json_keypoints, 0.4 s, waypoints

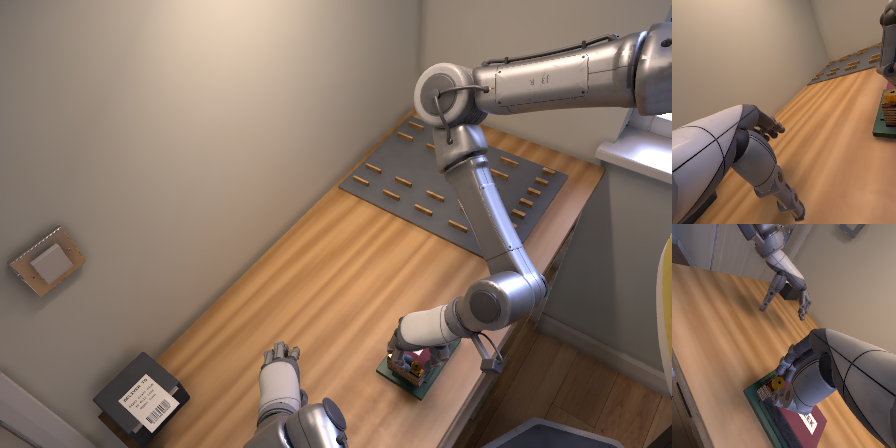R 414 -8 84, 1 -1 -100, 99 16 1, 22, tips 15 31 134, 25 71 135, 7 68 136, -11 47 60. L 610 87 66, 5 -33 -94, -53 79 -31, 104, tips 9 10 133, 25 -112 135, 6 -113 135, -11 -113 131. Base. Camera 342 416 956, 28 -60 -75, -94 -33 -9
{"right": {"points": [413.0, -7.1, 204.5, 393.4, -11.4, 84.3, 434.9, -4.6, 84.6], "thumb": [15.4, 31.3, 134.4], "index": [25.1, 70.7, 135.2], "middle": [6.8, 68.5, 135.7], "ring": [-10.6, 46.8, 60.3]}, "left": {"points": [604.0, 126.7, 179.3, 577.3, 135.2, 47.3, 643.5, 38.0, 85.6], "thumb": [8.8, 9.9, 133.1], "index": [24.9, -112.4, 134.9], "middle": [6.5, -112.6, 135.3], "ring": [-11.3, -113.3, 131.3]}, "base": [0.0, 0.0, 0.000]}

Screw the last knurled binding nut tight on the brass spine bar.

{"right": {"points": [414.5, -9.1, 197.6, 394.3, -16.4, 77.6, 434.8, -1.1, 77.7], "thumb": [14.9, 30.7, 134.3], "index": [25.1, 69.7, 135.2], "middle": [6.8, 70.7, 135.6], "ring": [-10.6, 43.6, 70.2]}, "left": {"points": [604.0, 126.7, 179.4, 577.4, 135.3, 47.3, 643.5, 38.0, 85.5]}}
